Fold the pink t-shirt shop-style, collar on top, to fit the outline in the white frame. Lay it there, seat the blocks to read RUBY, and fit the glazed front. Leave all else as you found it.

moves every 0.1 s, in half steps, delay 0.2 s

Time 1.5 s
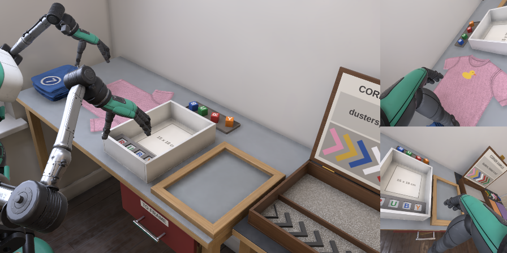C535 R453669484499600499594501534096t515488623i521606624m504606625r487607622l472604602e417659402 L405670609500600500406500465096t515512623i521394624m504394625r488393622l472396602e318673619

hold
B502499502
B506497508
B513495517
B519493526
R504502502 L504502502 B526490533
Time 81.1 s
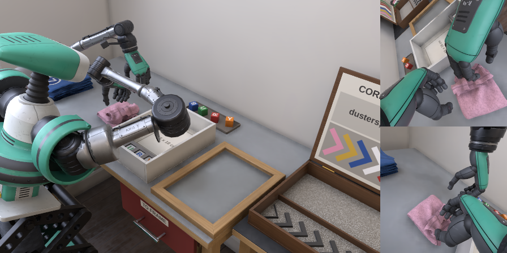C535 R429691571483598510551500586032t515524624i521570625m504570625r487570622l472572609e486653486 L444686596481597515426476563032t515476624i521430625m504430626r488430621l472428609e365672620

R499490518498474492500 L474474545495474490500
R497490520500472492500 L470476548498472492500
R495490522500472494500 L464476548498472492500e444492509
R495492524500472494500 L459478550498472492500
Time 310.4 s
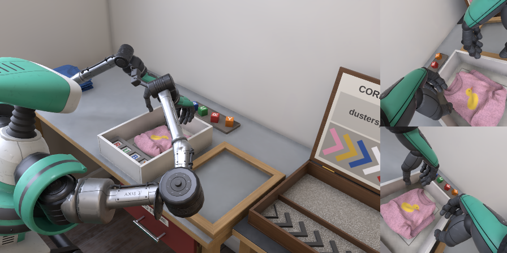C535 R489683518497600505553498585034t515522625i521571625m504571625r487571621l472574609e494664417 L472687555501600494405499470033t515477624i521430625m504429625r487429622l472427609e378681571

R512490465502514494500 L517480515508496496500
R512492467502512494500 L515484515508496496500
R512496469500512494500 L513486515508498496500
R511496471500510494500 L513488513506498496500
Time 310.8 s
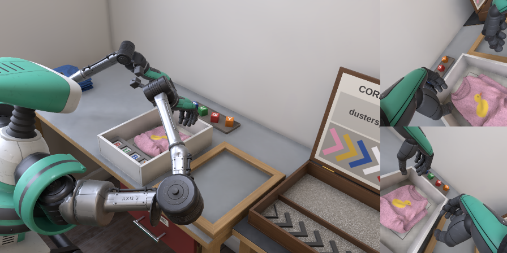C535 R491681511502600506561494579034t515522625i521571625m504571625r487571621l472574609e493663411 L476683558504600499406504467033t515477624i521430625m504429625r487429622l472427609e380679570

R507498480500506496500 L511492509
hold
L500498500
R498500500500500500500
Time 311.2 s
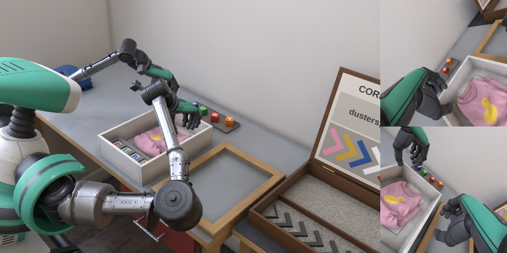C535 R493681507505600506564492576034t515522625i521571625m504571625r487571621l472574609e492664407 L478682560506600502406506467033t515477624i521430625m504429625r487429622l472427609e381678570

hold
R500500500
hold
L500500500
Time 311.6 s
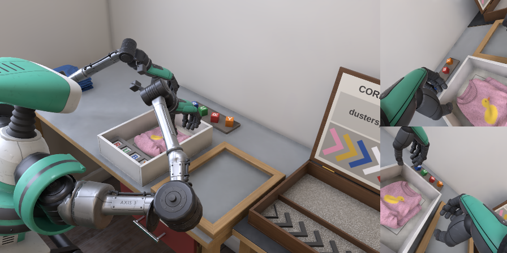C535 R493681507506600506564492576034t515522625i521571625m504571625r487571621l472574609e492664407 L478681560506600502406506467033t515477624i521430625m504429625r487429622l472427609e381678570

hold
R500500500
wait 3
Lt500502500i500497501
Lt500509502i500488503m500494502r500506497l501502500
Lt500522501i501480502m500482502r501520484l503516494
Lt500529499i502473499m501472501r502530464l507532477
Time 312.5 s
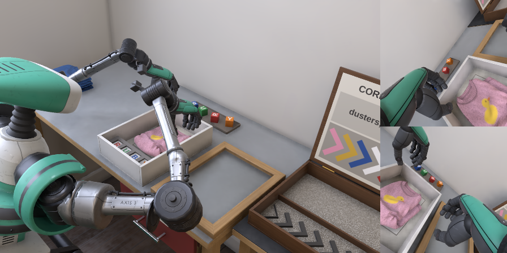C535 R493681507505600506564492576034t515522625i521571625m504571625r487571621l472574609e492664407 L478681560506600502406506467036t515478625i521427626m504429625r487429622l472427609e381678570

Lt500525497m502473499r502521456l506530459
Li501487497m502483498r501509468l503514461
Ll500502477
Ll500499494
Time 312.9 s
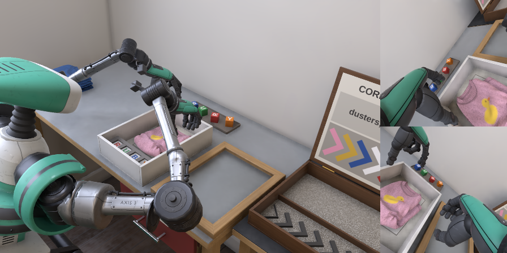C535 R493681507505600506564492576034t515522625i521571625m504571625r487571621l472574609e492664407 L478681560506600502406506467096t515509624i523398626m506397627r489460578l479462575e381678570

Lr501500498l501500498
Lr501500498l500500498 B501496500
Lr500500498 B506487501
Lr500500498 B511474503
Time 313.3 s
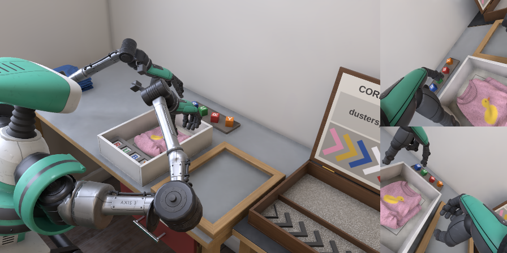C535 R493681507505600506564492576034t515522625i521571625m504571625r487571621l472574609e493664407 L478681560506600502406506467096t515512623i523394624m506394626r490461570l479462561e381678569

Ll500499499 B517462504
Lr500500499 B521451504
Lr500499499 B525444505
B526440506
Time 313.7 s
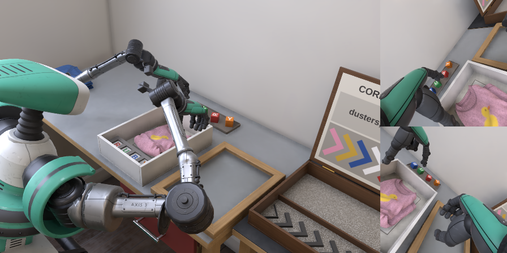C535 R504681503506600506564492577034t515522625i521571625m504571625r487571621l472574609e507664402 L488681556506600502406507466096t515512623i523394624m506393626r490461568l479461559e394678564

Lr500499499 B526440506
B525443505
B522449505
B518459504
